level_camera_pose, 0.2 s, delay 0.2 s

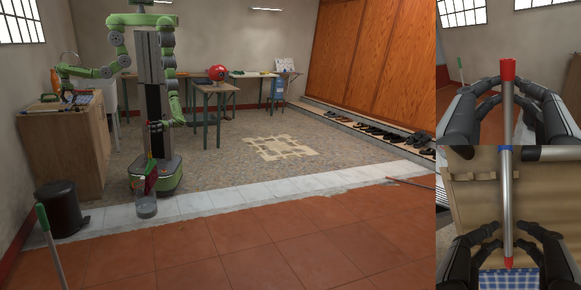R -1180 465 1948, 0 100 0, -95 0 -30, 28, tips 18 -22 147, 18 22 147, -18 22 146, -18 -22 147. L -471 561 1605, -78 0 -62, -62 0 78, 13, tips 18 13 146, 18 -16 145, -18 -15 146, -18 14 146. Base. Camera 1347, 1 39 92, 100 -2 0
R205616737500600500405500470028t500500500i500500500m500500500r500500500 L382640651422500438438500578013t500500500i500500500m500500500r500500500 B500500500

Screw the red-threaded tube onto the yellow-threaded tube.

R205622738500600500405500470028m500501501 L382640651422500438438500578000t500475487i500534481m500536479r500465480
